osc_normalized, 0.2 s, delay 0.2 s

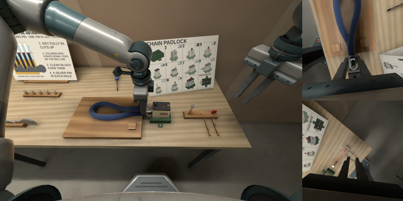R 410 -339 202, 0 0 -100, -87 -49 0, 22. L 451 34 82, 0 0 -100, 100 -3 0, 36. Base. Head 0 50. Camera 132 -2 519, 64 0 -77, 0 -100 0

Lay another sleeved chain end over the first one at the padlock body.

[0.000, 0.000, 0.000, 0.000, 0.000, 0.000, 0.66, -0.003, -0.028, 0.002, 0.000, 0.000, 0.000, 1.00, 0.000, 0.000, 0.000, 0.000, 0.000]
